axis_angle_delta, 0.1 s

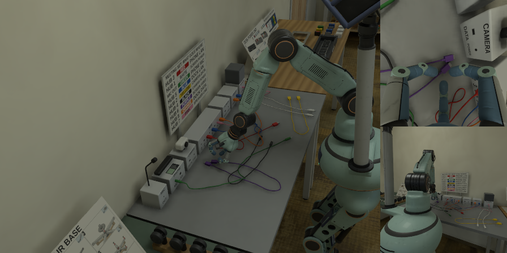R 513 186 859, 51 7 -86, 59 -75 29, 25, tips 0 -21 132, 18 10 133, -18 11 132. Base. Camera -65 1486 1977, 40 -73 -55, -90 -42 -9

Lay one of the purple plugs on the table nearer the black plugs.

position: -0.2 -1.9 -1.1; rotation: 0.19 0.84 0.51 3.0; gripper: 2.5; index: 0.0 0.0 0.0; middle: 0.0 0.0 0.0
